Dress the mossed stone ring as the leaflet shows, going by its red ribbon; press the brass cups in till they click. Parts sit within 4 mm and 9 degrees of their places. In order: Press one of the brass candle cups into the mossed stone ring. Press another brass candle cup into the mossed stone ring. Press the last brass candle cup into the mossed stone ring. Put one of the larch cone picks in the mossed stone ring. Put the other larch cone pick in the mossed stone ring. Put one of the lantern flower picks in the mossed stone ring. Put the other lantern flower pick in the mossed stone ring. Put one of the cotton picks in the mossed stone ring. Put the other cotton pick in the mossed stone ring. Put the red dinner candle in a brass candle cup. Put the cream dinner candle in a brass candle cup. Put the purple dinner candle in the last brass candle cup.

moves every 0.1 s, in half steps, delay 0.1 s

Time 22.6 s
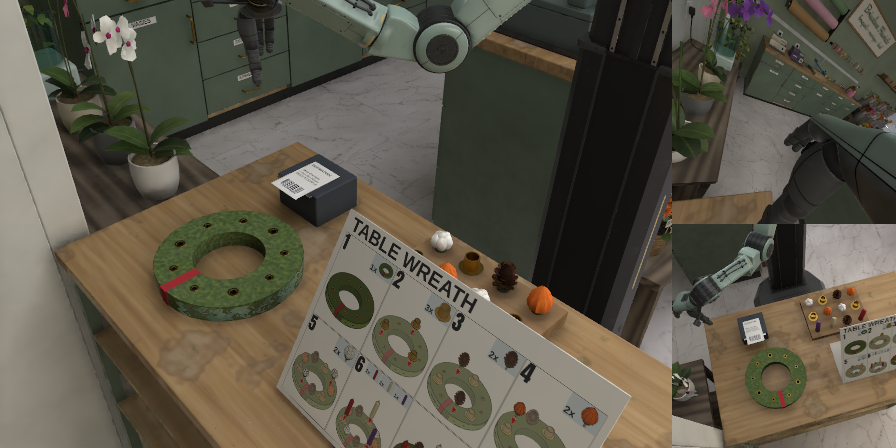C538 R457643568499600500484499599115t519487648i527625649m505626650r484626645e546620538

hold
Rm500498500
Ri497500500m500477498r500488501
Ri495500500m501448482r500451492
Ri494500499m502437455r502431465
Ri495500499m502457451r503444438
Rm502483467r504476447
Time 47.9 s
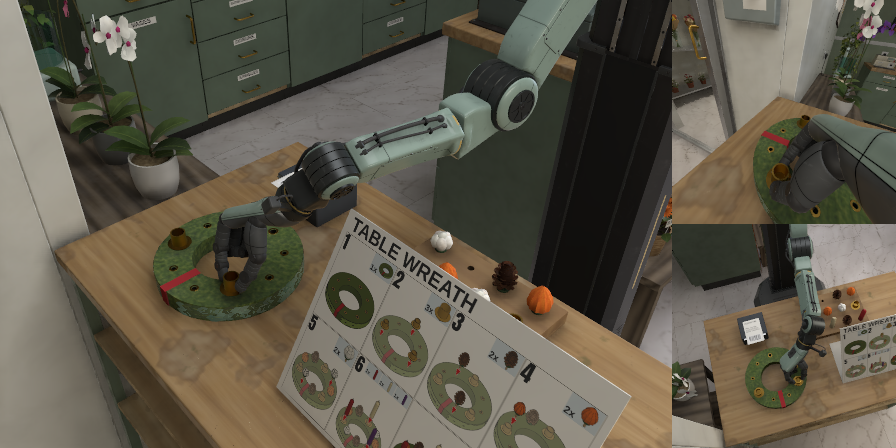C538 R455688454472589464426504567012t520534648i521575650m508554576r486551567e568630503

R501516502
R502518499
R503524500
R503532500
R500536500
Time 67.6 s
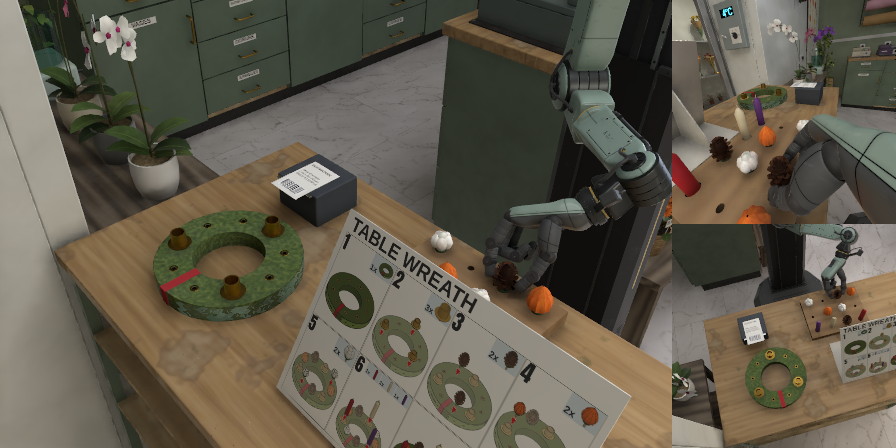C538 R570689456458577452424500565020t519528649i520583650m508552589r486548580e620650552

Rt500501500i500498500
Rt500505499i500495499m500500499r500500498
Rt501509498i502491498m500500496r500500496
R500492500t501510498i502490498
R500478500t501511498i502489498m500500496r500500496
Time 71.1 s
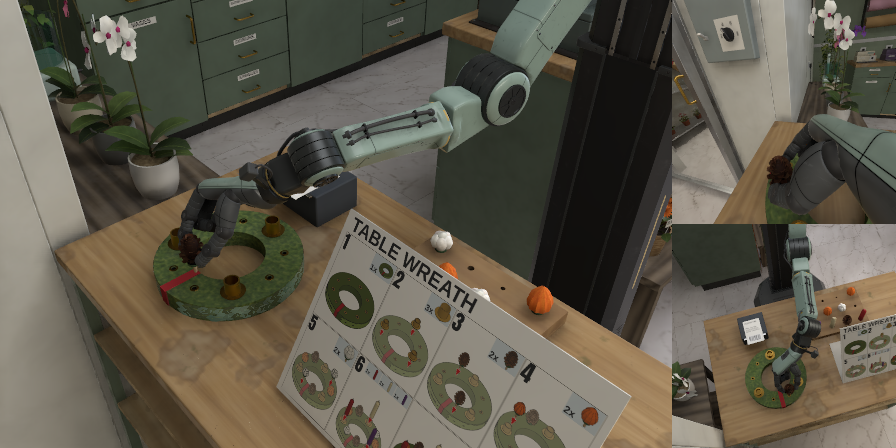C538 R440676456451577459436500577019t520530649i521582650m508554576r486552568e563626503

R497534500
R502518499
R503506500
hold
hold
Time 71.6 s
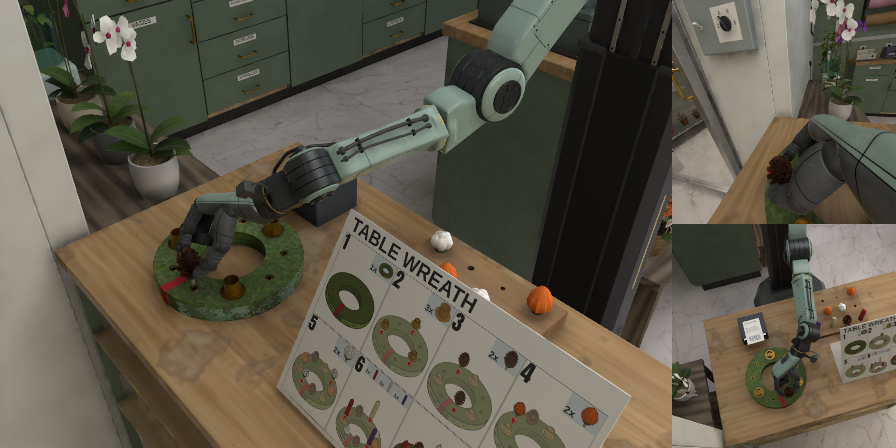C538 R439681456451577459436500577019t520530649i521582650m508554576r486552568e562625502

R500504500
R500510500
R500512500
R500512500
R500512500
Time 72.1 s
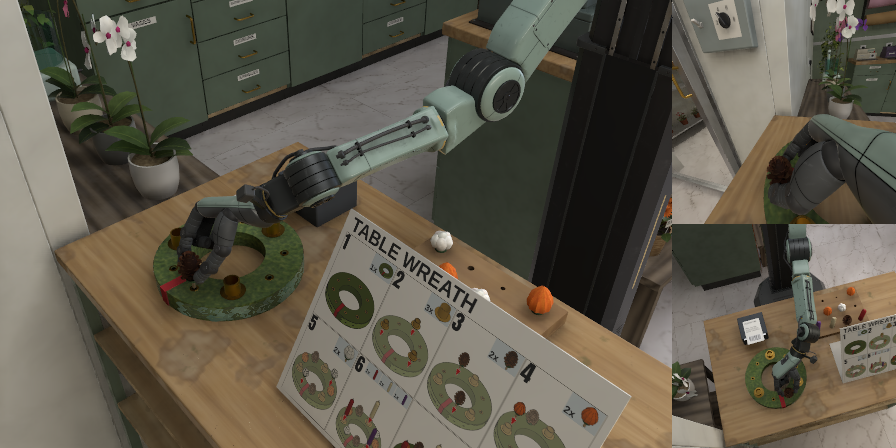C538 R439683456451577459436500577019t520530649i521582650m508554576r486552568e561625502

R500512500
R500514500
R500514500
R500514500
R500510500
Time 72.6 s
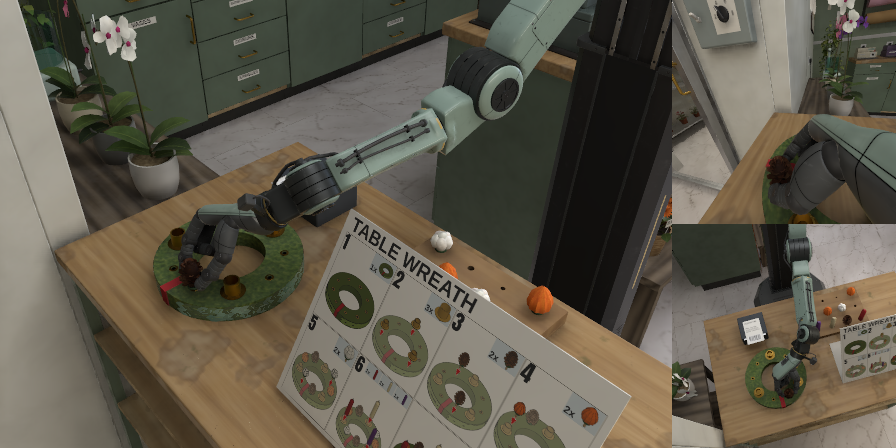C538 R439687456451577459436500577019t520530649i521582650m508554576r486552568e560624501

hold
hold
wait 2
Rt501505499i500494499
Rt501500500i500499500
Rt500499500i500501500
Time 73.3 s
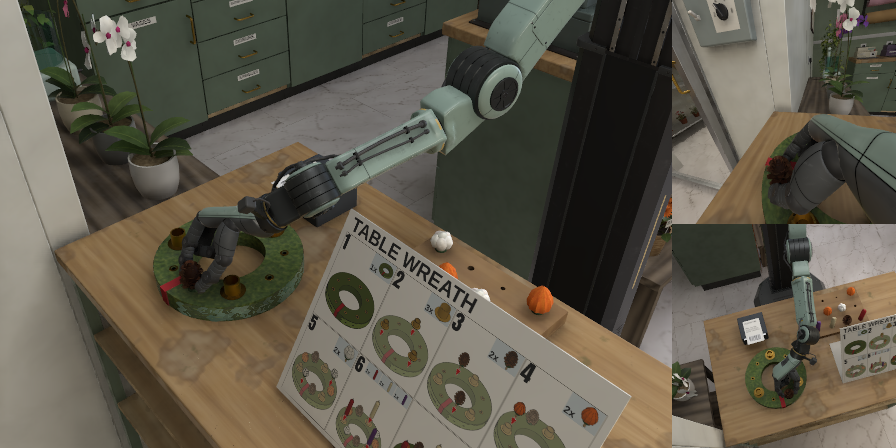C538 R439688456451577459436500577020t520530649i520582651m508554576r486552568e560623501

R500498500
Rt500499500i500501500
R500498500i500501500
R500496500t500495500i500505500m500500501r500500501
R500494500t500493500i500507500m500499506r500498505
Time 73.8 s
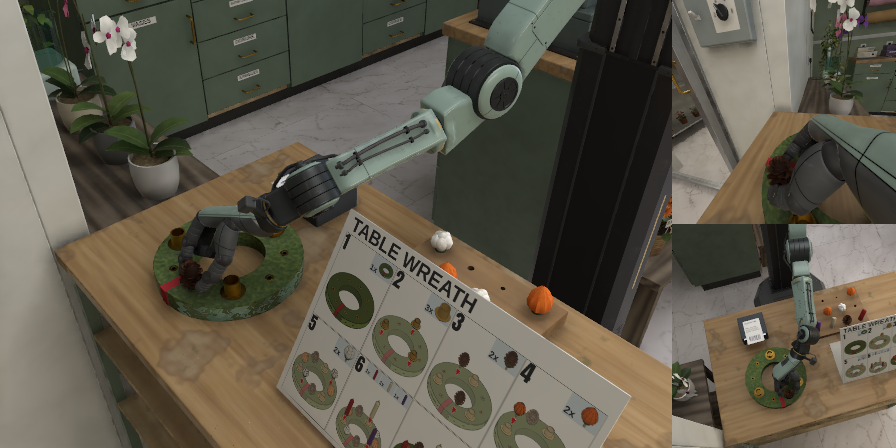C538 R439687456451577459436500577023t520527649i520585651m508554576r486552568e560624501

R500484500i499506500m500500507r500497508
R503474500m499500507r500498508
R508462501m499499506r500499506
R517450502m500499505
R535448502502500499500m500500503r500500502
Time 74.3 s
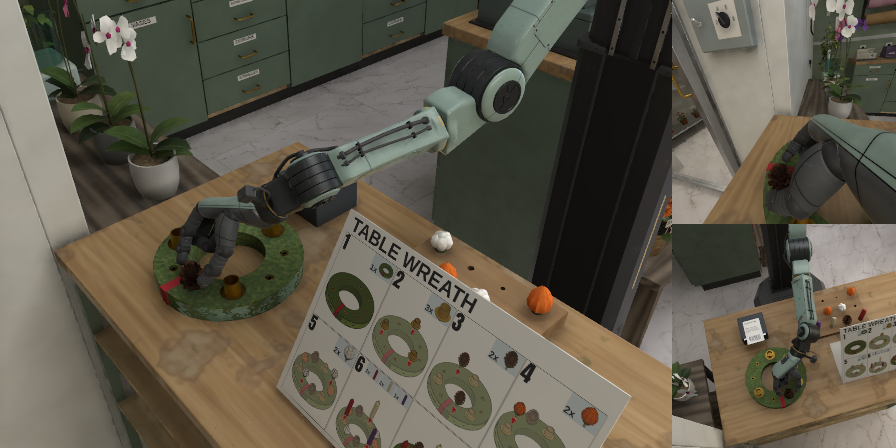C538 R440680456451577459436500577032t520521649i520592651m508553586r487549578e564627503

R551450502m500500502
R567454500503500497500m500500502
R582458500505500496500
R593464497503500495500m500500501
R597472496503500495500
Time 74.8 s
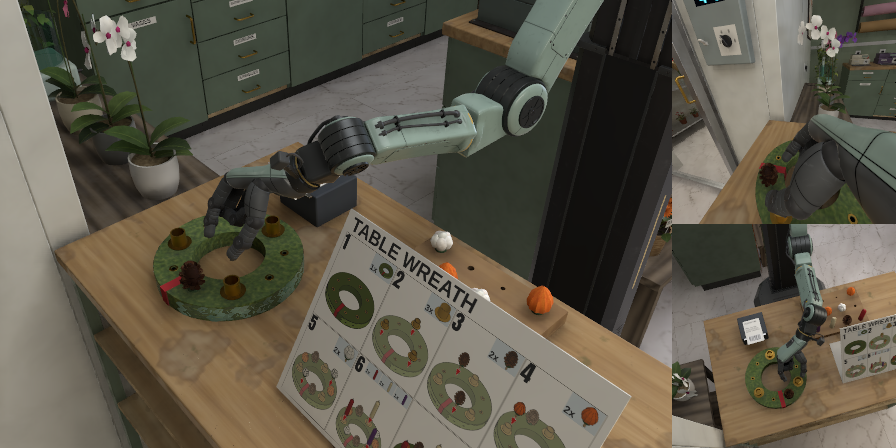C538 R458667457452579461436500577032t520521649i520592651m508553589r487549579e579637507

R597478493503500495500
R599482489503500495500
R598486485503500495500
R597488483505500496500
R599492479505500493500
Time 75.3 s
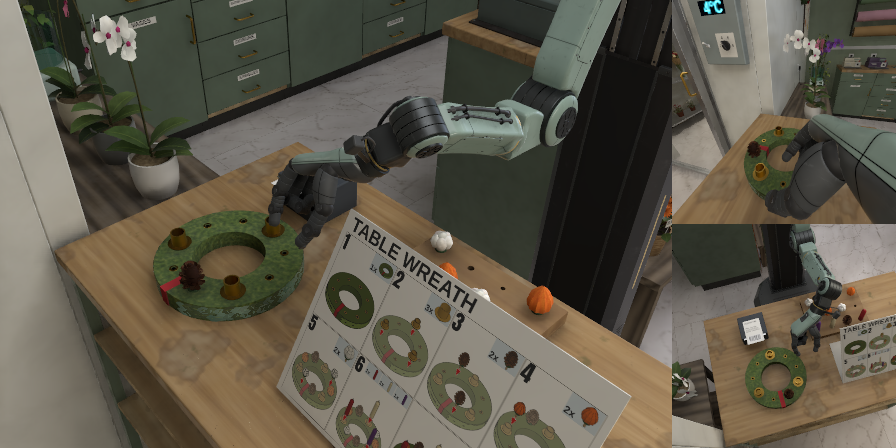C538 R486661454455582464437500577032t520521649i520592651m508553590r487549579e593644511

R598494475505500493500
R597496470503500495500
R596500469505500493500
R595504464505500493500
R595506462503500495500
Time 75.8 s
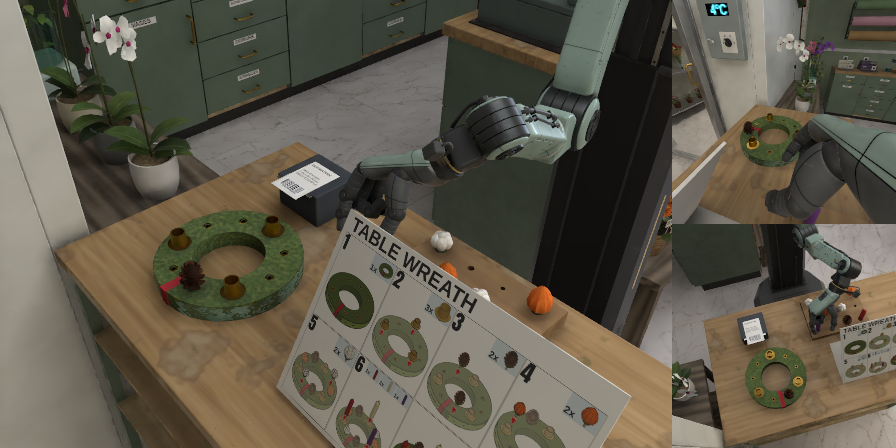C538 R513660447459585467437500578032t520521649i520592651m508553590r487549579e603646511

R591508460503500495500
R590512458505500493500
R581516457
R569520462503500495500
R553526470
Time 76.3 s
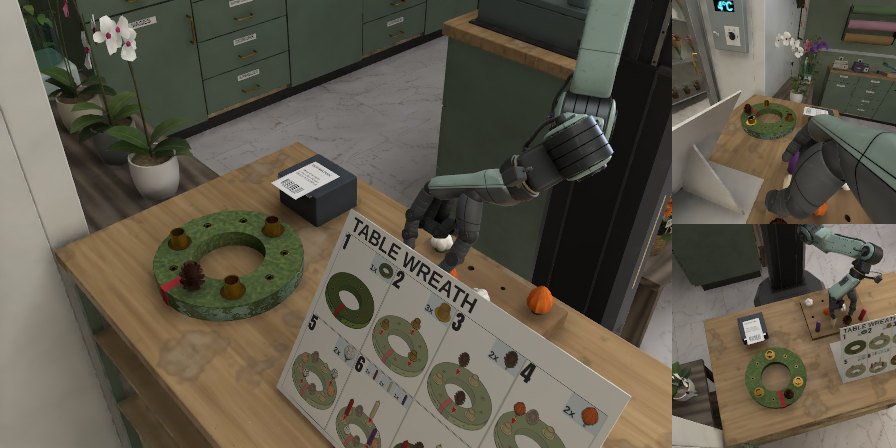C538 R537663436462588470437499578032t520521649i520592651m508553590r487549579e609646507

R534528478
R518520488500500497500
hold
R502502499
hold
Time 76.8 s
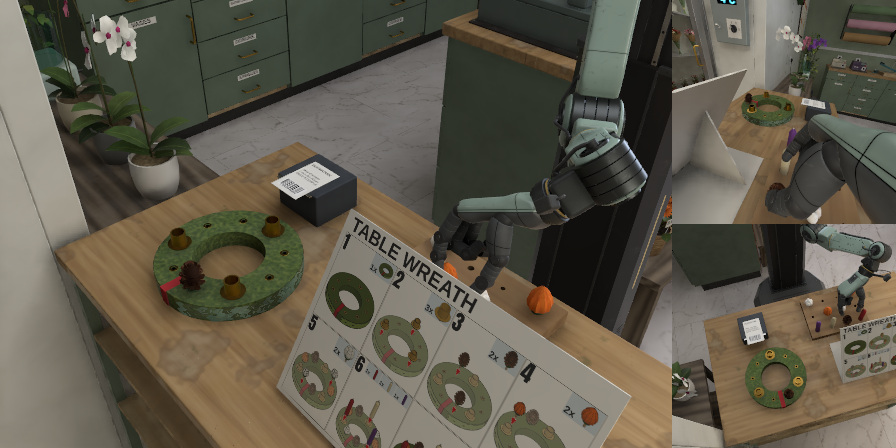C538 R544668432464589471437500578032t520521649i520592651m508553590r487549579e610646506

hold
R500512500
R500532500
R500550500
R500558500
R501560502
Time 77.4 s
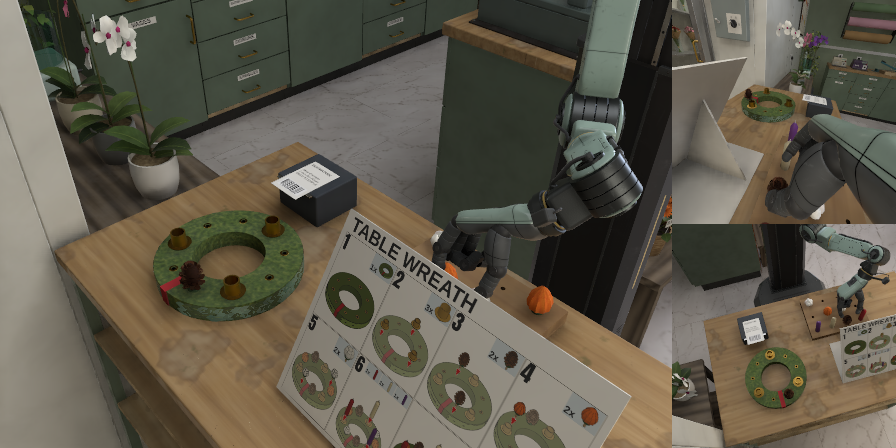C538 R544676432464589471437500578032t520521649i520592651m508553590r487549579e611646508

R501556502
R500544500
R500532500
R500518500
hold
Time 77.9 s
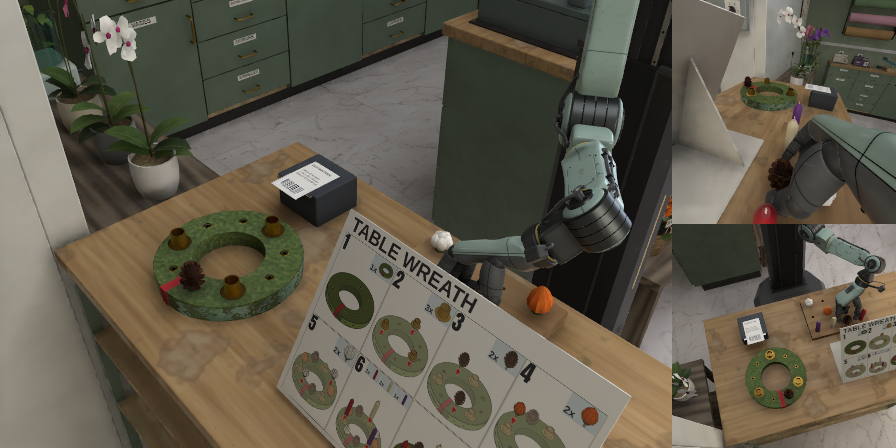C538 R544689432464589471437500578032t520521649i520592651m508553590r487549579e611647509

hold
Rt500501500i500497500
Rt499505500i500493500
Rt499506500i500493500
Ri501492500
Rt500505500i501492500
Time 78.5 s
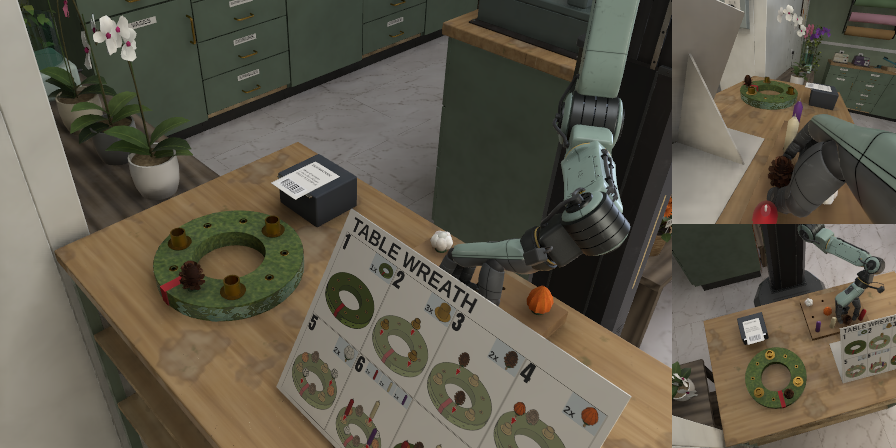C538 R544689432464589471437500578023t519526649i520584651m508553590r487549579e611647509

Rt500505500i500492500
Rt500501499i500496499
Rt501504499i501493498m500500499
R500502500t501508498i502490497m500500496r500500497
Rt501512498i501488497
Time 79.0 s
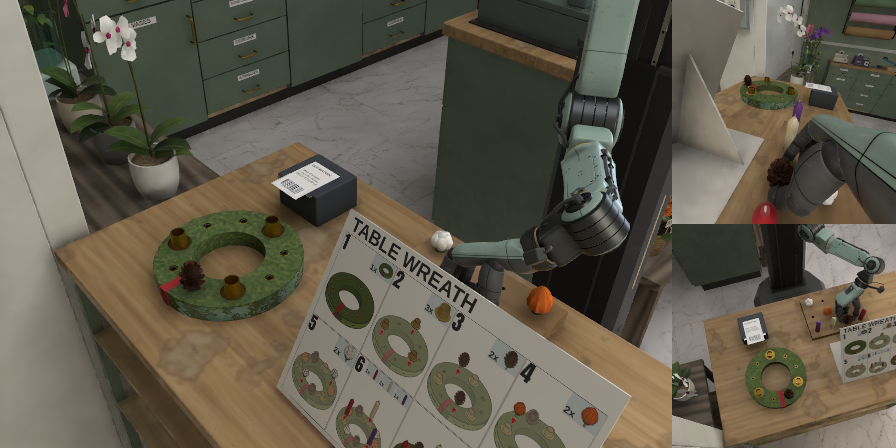C538 R544689432464589471437500578020t519527649i521579650m508553588r487549579e611647509

Ri501489497m500500496r500500496
R500488500m500500496r500500497
R500472500m500500496r500500497
R500454500t501511498m500500496r500500497
R498440501m500500496r500501497
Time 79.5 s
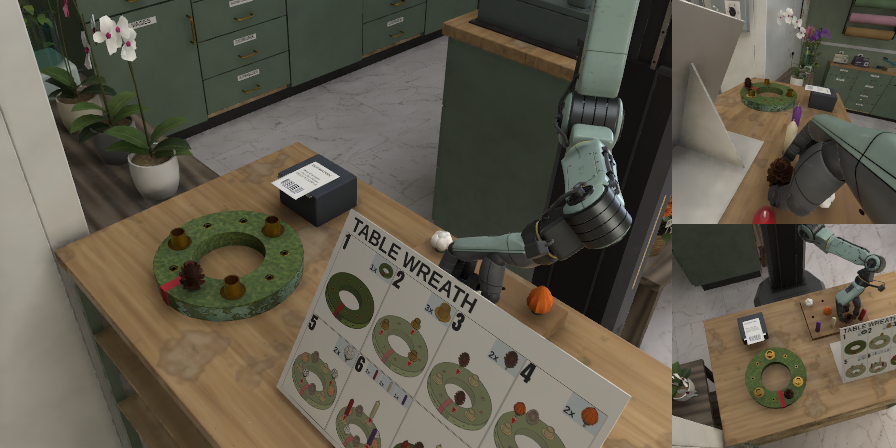C538 R544683432464589471437500578019t519528649i520579650m508553581r487549573e611647509

R491426508m500500496r500501497
R477414516
R461416529m500501497r500501497
R446426541500502500500
R435438550500504500500
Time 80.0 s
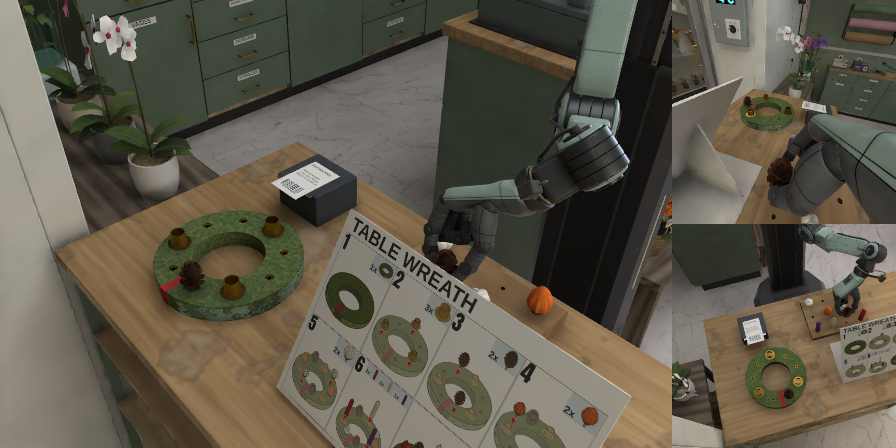C538 R536661438464589471437501578020t519527649i520579650m508554576r486550568e608646507

R429448555501504502500r500501499
R423458560501504502500
R421466561501504502500
R419476563501504502500
R418482564501504502500
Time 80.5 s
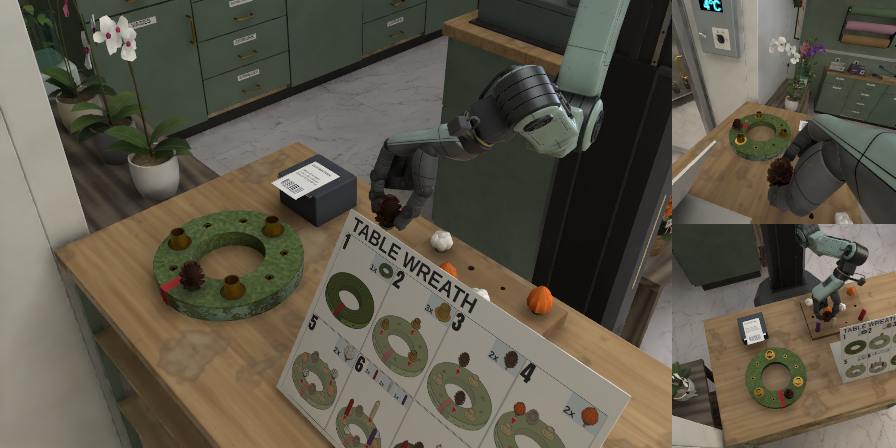C538 R514650455464589472440501580020t519528649i520579650m508554576r486551568e600645509

R418488564
R417494562500504503500
R416500565500506503500
R416504565
R418512564500504500500
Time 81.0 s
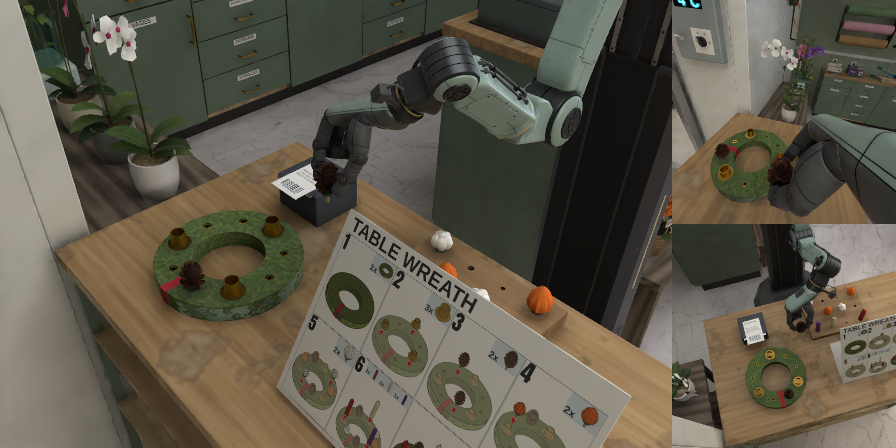C538 R491649473463589473442500582020t519528649i520579650m508554576r486551568e590644513

R418518564
R418522561500504503500
R421530561
R424540559501504502500
R427548556
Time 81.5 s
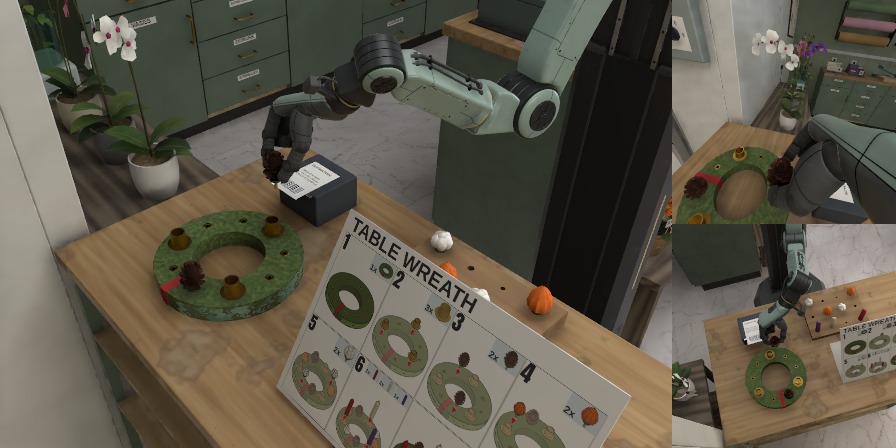C538 R469656491462589475445500583020t519527649i520579650m508554576r486551568e581641518

R435560550500504503500
R444570543
R458572531
R475570520
R489560509500502500500
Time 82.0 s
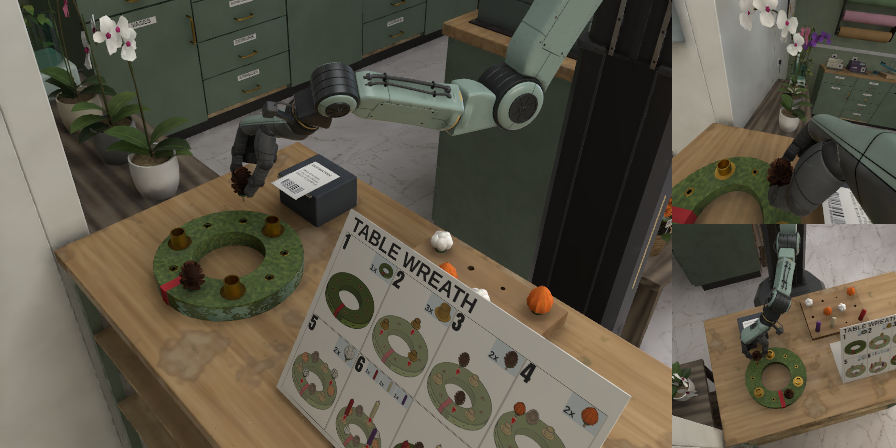C538 R455674502461589475446500584020t519528649i520579650m508554576r486551568e577640522

R497546503
R502528499
hold
hold
hold
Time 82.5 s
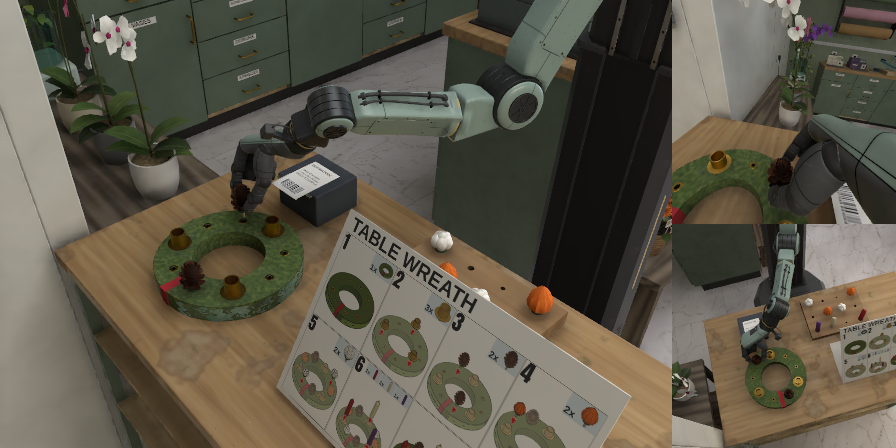C538 R455681502461589475447500585020t519527649i520579650m508554576r486551568e577640522

R500504500
R498508501498500501500
R498510501
R500512500
R500514500
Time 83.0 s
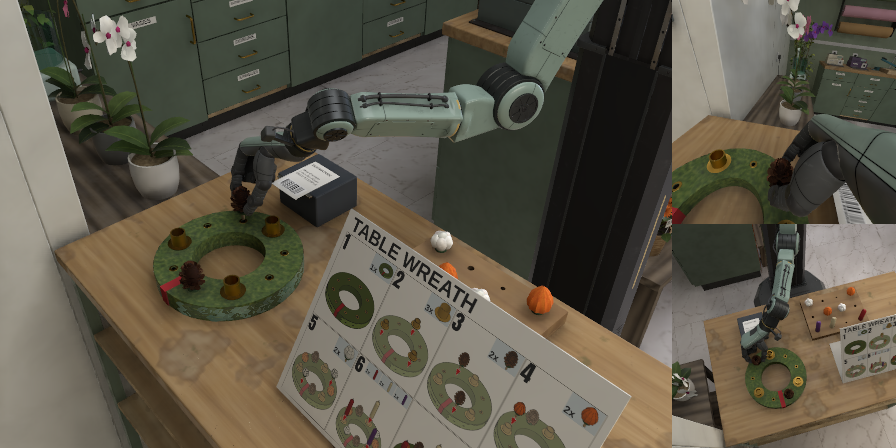C538 R454683503461588475447501585020t519527649i520579650m508554576r486551568e577641522

R500514500
R500514500
R500514500
R500514500
R500510500
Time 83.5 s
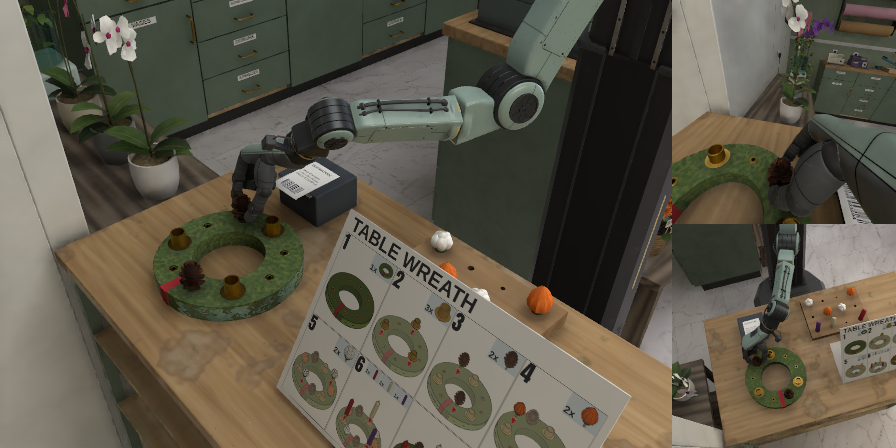C538 R454687503461588475447501585020t519527649i520579650m508554576r486551568e577641522

R500506500
hold
hold
R500498500t499508498i501492498
Rt500503500i501497500
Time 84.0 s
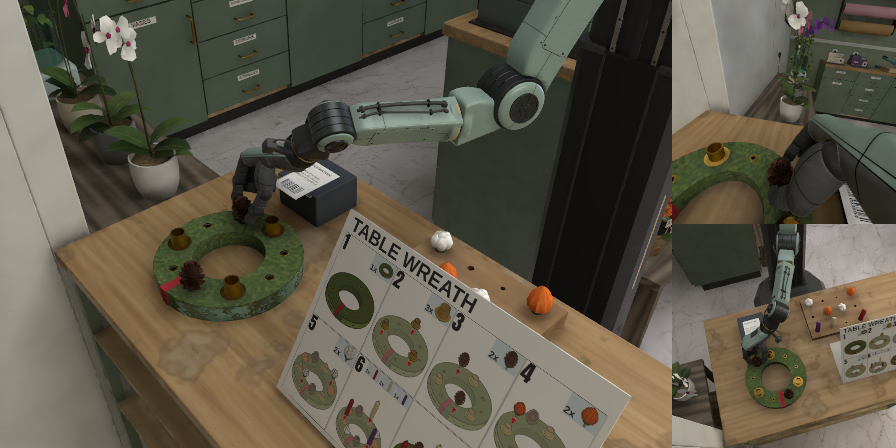C538 R454687503461588475447501585020t519527649i520579650m508554576r486551568e577641522

R500498500t501500500i500501500
Rt501499500
hold
R500498500t500499500i500501500
R500496500t500497500i500503500
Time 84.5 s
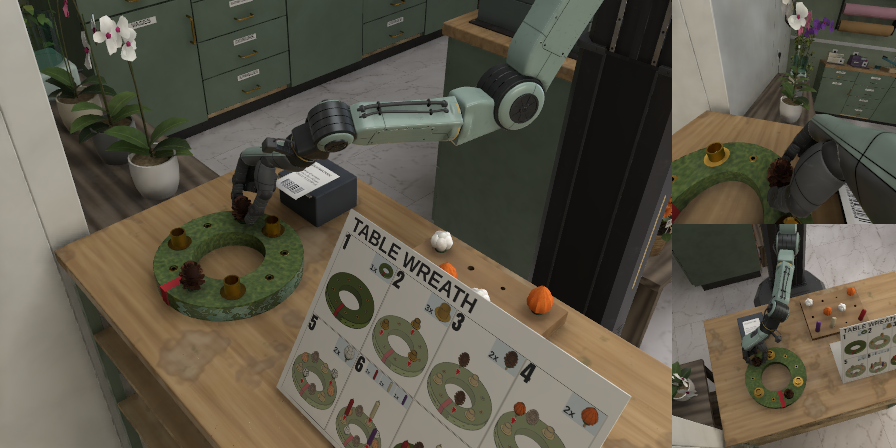C538 R454687503461588475447501585023t519525649i520581650m508554576r486551568e577641522

R500492500t500494500i499509500m500499504r500499503
R500484500t500493500i499510500m500499507r500497507
R502474499t500496500m500500507r500497508
R505460496t500499500m500500507r500499507
R512450493500498500500t500501500m500500506r500500505
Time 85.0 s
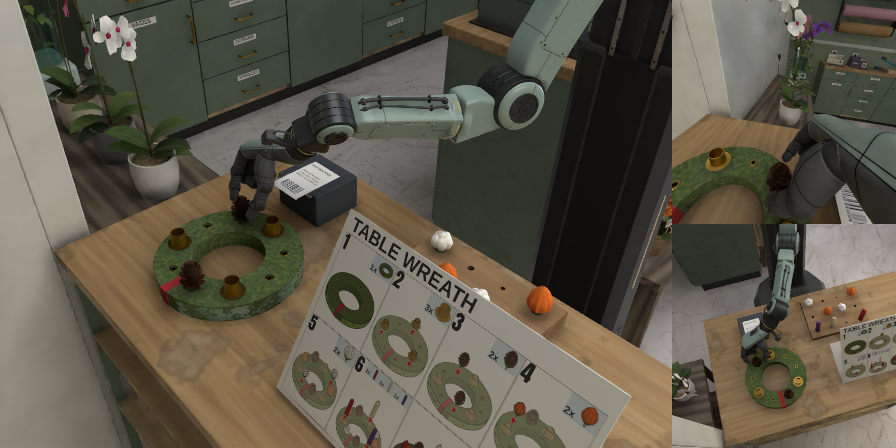C538 R455681502461588475447501585035t519519649i519592650m508553584r487548576e577641522

R536452484500494500500m500499505
R561460471500492500500t500501500
R578470463498490501500r500500501
R585476459498488501500
R588482457498486501500
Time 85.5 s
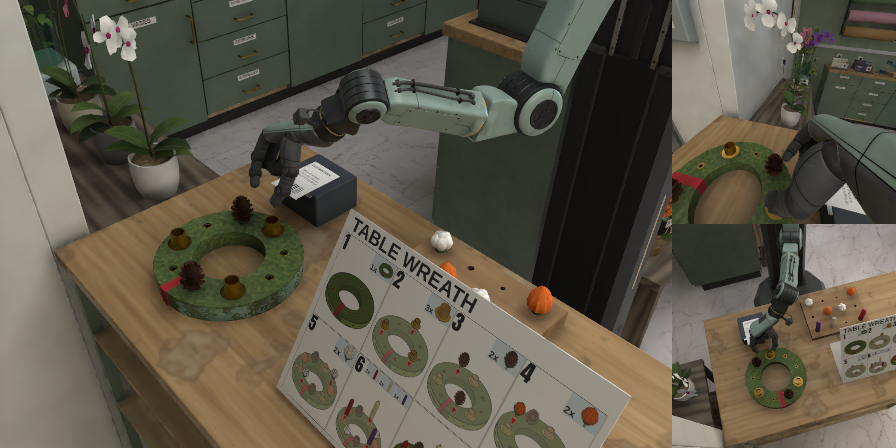C538 R472670494462588471440500580033t519520649i519592650m508552589r487548580e590646523

R590484455497486500500
R591488457497488500500
R591490457498488501500
R592492454498486501500
R592494454497486500500
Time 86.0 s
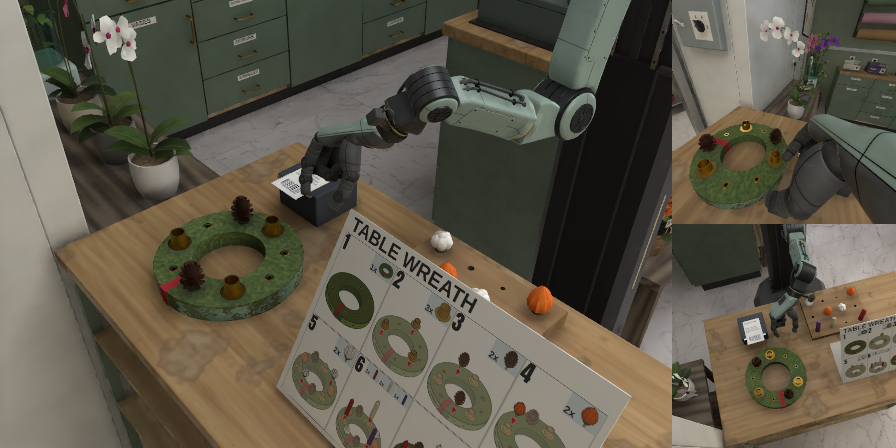C538 R497666481464587465431500572033t519520649i519592650m508552589r487548580e607650528

R590496455497486500500
R590496455498486501500
R590498455498486501500
R592500454497486500500
R590502455497486500500
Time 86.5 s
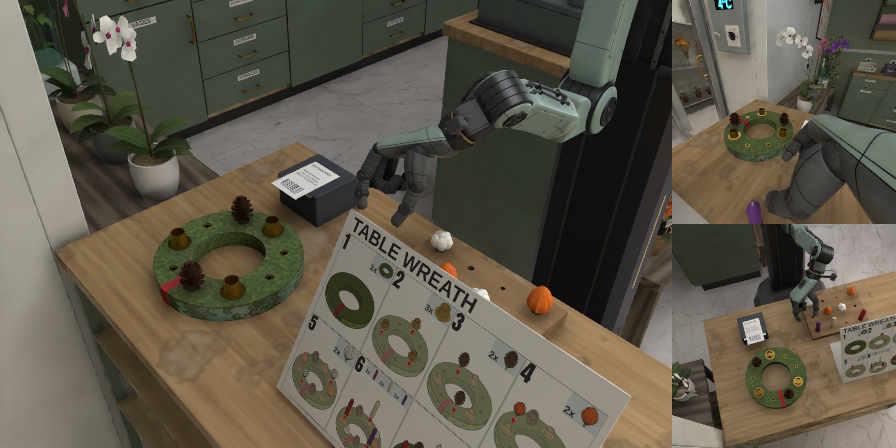C538 R522665469467585460423500563033t519520649i519592650m508552589r487548580e618651536

R588504457497486500500
R579506461497488500500
R569508467498490501500
R554514474500492500500
R538516480499494498500
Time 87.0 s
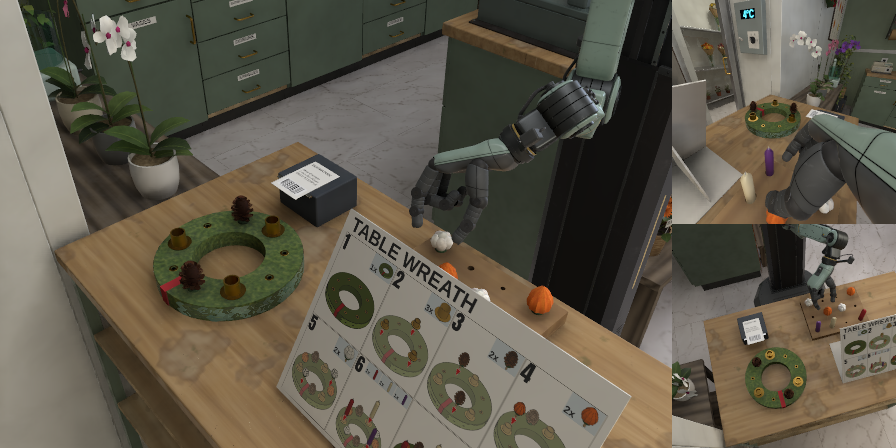C538 R543666459469584456417499556033t519520649i519592650m508552589r487548580e622651543

R521512488
hold
hold
R500500500500498500500
R500500500
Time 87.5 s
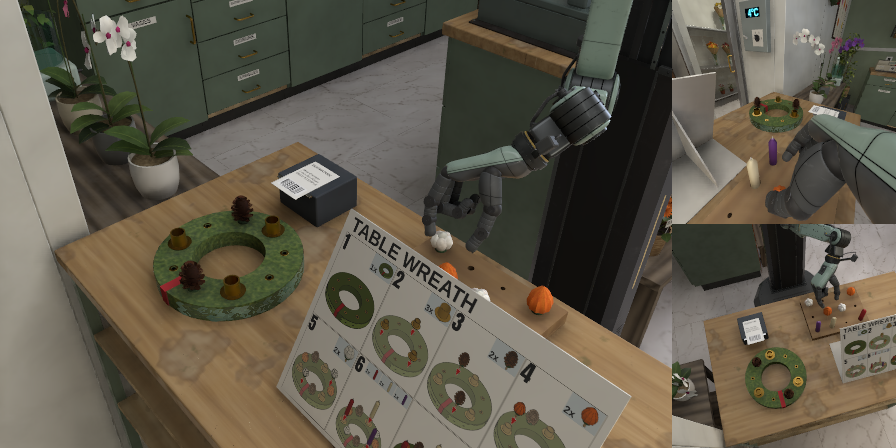C538 R545668457471584455416500554033t519520649i519592650m508552589r487548580e622651544

hold
R500504500
R500520500
R500538500
R500554500
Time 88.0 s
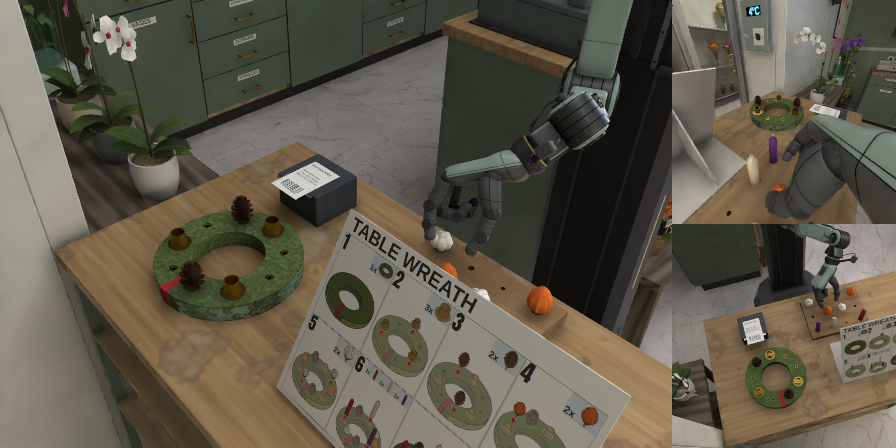C538 R545672457471584455416500554033t519520649i519592650m508552589r487548580e623651545

R500562500
R500560500
R501554502
R501540502
R500528500
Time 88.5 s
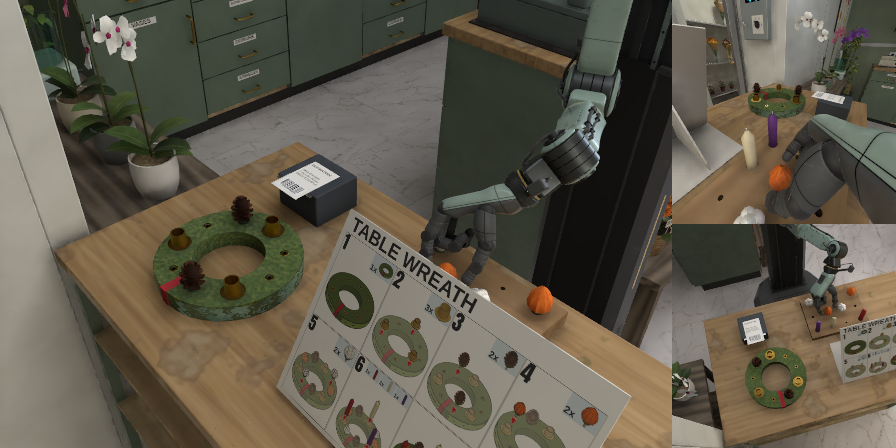C538 R545688457471584455416500554033t519520649i519592650m508552589r487548580e624650548

R500514500
R500504500
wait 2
Rt500502500i500497500
Rt500505500i500494500
Rt500505500i500494500
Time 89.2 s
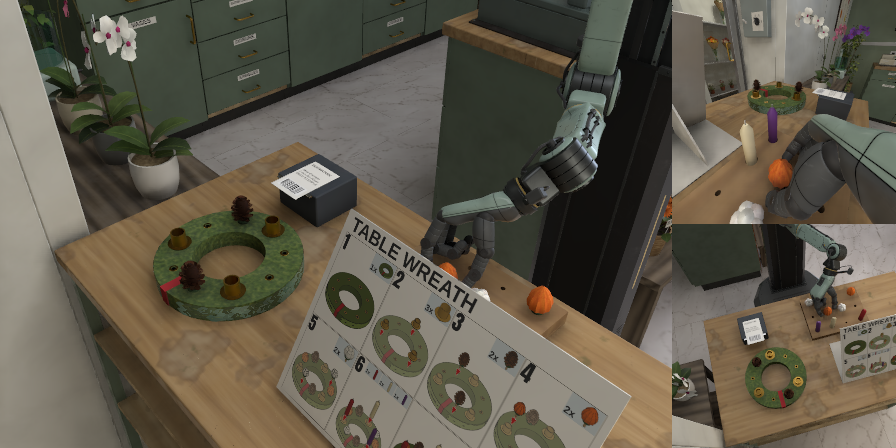C538 R545690457471584455416500554030t520522649i519589650m508552589r487548580e624650548

Rt500505500i501493500
Rt500504500i501493500
Rt500504500i501493500
Rt500504500i500498500
Rt500503499i500495499
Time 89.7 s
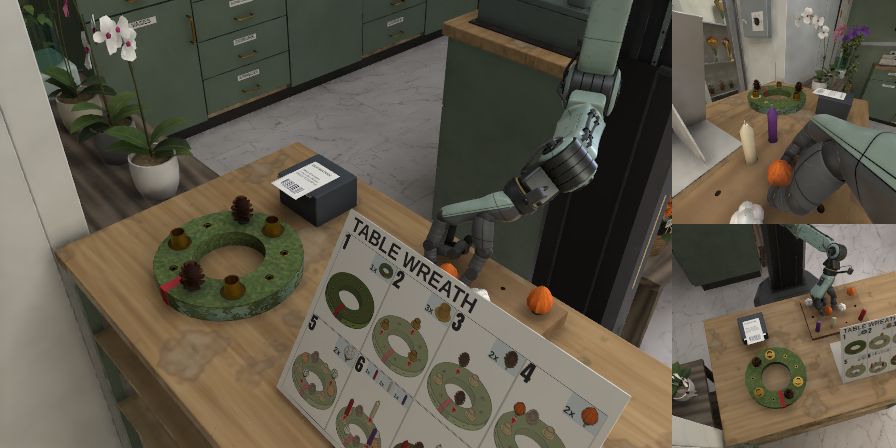C538 R545690457471584455416500554021t520527649i520582651m508552589r487548580e624650548

Rt500507499i501491498m500500497r500500497
Rt501510498i502488497m500500496r500500496
R500498500m500500496
R500484500t501511498i501488497m500500496r500500497
R500470500m500500496r500500497
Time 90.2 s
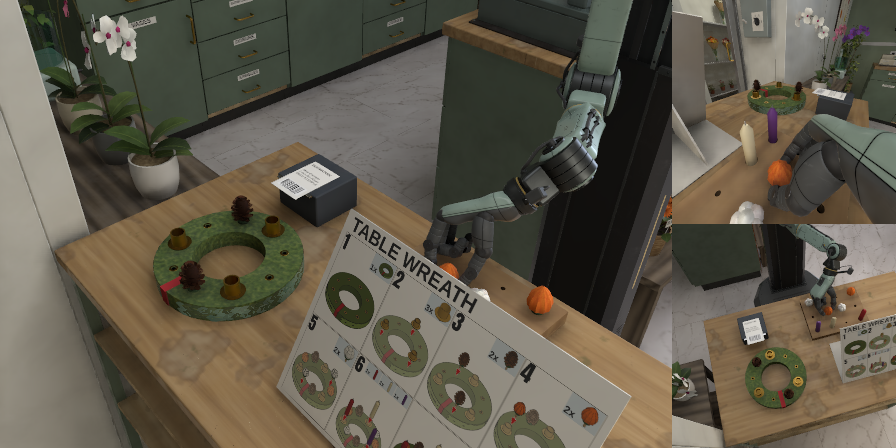C538 R545688457471584455416500554020t519528649i520581650m508552584r487548575e624650548

R497454500m500500496r500500497
R490442503m500500496r500501497
R474434509
R457432517500502500500m500500497r500501497
R438438525500504500500
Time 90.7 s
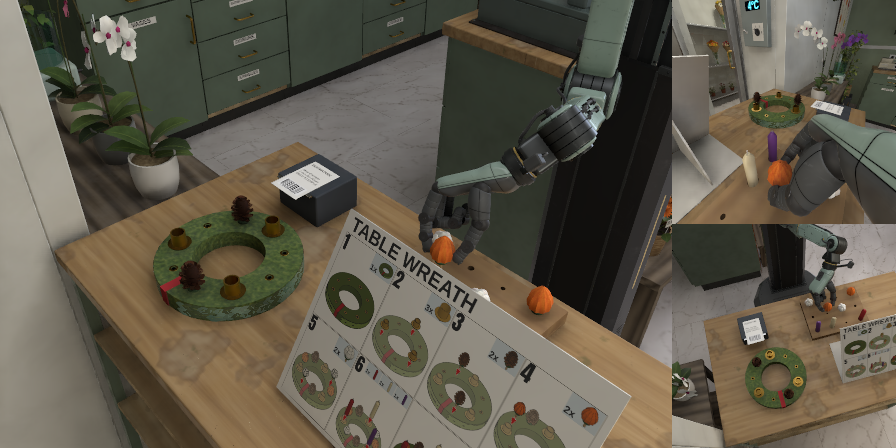C538 R540672459471584455416500555020t519528649i520581650m509552578r487550571e623651544

R425444528500504500500m500501498r500501497
R417456531500504500500
R414464534501506502500
R411472536501506502500
R408478536501506502500m500501499r500501499
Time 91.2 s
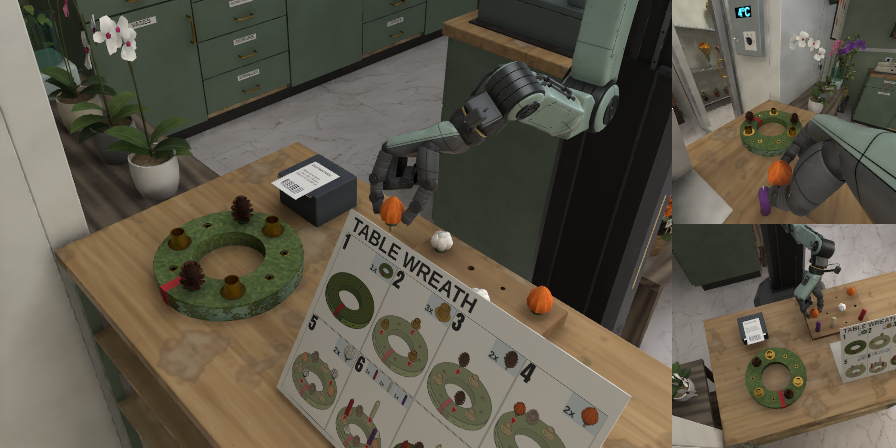C538 R517660468470585456418501557020t519528649i520581650m508553576r486551568e616651534

R407484534501506502500
R407488534501506502500
R408492536500506503500
R408496536500506503500
R408500536501506502500
